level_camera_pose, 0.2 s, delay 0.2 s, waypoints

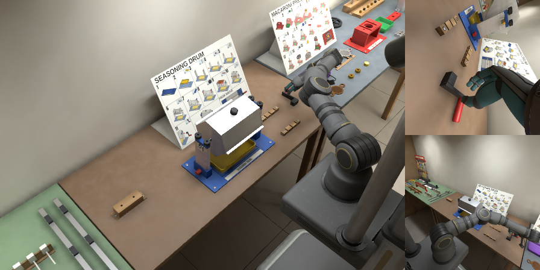R 377 1066 1290, -25 91 33, -89 -8 -46, 22, tips 13 22 104, 20 56 105, 6 56 105. Base. Camera 1116, -1 72 69, 100 1 0
R594766572475591533411492454022t500500500i500500500m500500500 B500500500

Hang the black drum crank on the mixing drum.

R595768573461585536430498429022 B499500500
